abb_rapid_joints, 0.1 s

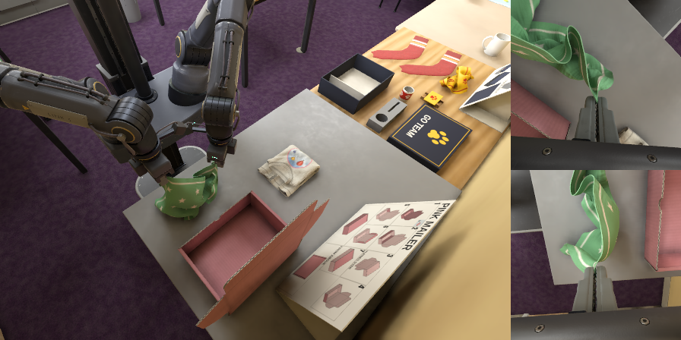R joints 28 27 54 100 -41 77 -51, 435 -183 218, 0 0 -100, 100 0 0, 2. L joints -18 44 16 90 -28 63 -96, 451 -4 142, -7 -4 -100, -59 81 1, 1. Torso joints 505. Base. Camera 867 -265 832, -39 39 -83, 68 73 2
T_ROB_R: MoveAbsJ [28.1,27.0,53.8,100.4,-41.1,76.6,-51.2], vmax, fine, tool0;
T_ROB_R: g_MoveTo 1.7;
T_ROB_L: MoveAbsJ [-18.0,44.2,16.2,89.7,-27.7,63.4,-96.3], vmax, fine, tool0;
T_ROB_L: g_MoveTo 1.5;
Set_torso [505.1];
Set_base [0.0,0.0,0.0];

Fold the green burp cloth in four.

T_ROB_R: MoveAbsJ [28.1,26.0,54.2,99.5,-40.1,77.9,-52.0], vmax, fine, tool0;
T_ROB_R: g_MoveTo 0.0;
T_ROB_L: MoveAbsJ [-19.5,40.7,14.9,90.2,-26.1,65.6,-89.8], vmax, fine, tool0;
T_ROB_L: g_MoveTo 0.4;
Set_base [-0.1,-0.2,0.0];
